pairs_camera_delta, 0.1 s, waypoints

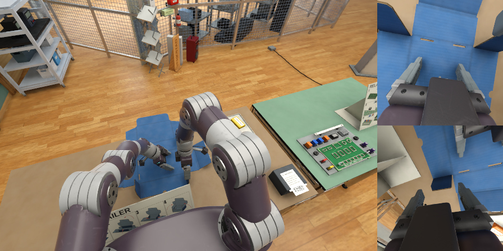R -13 213 861, 2 78 63, -14 -62 77, 87. L -107 199 985, 50 46 74, 24 75 -62, 87. Base. Camera 905, 0 -64 -77

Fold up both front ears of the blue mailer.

R: position x=+4 y=+26 z=+27 rotation rx=+0.5 ry=-1.1 rz=-1.5 | L: position x=-1 y=+8 z=+7 rotation rx=-0.1 ry=-0.4 rz=+0.4 grip=+1 | base forward=+0 left=+0 turn_left=+0.0
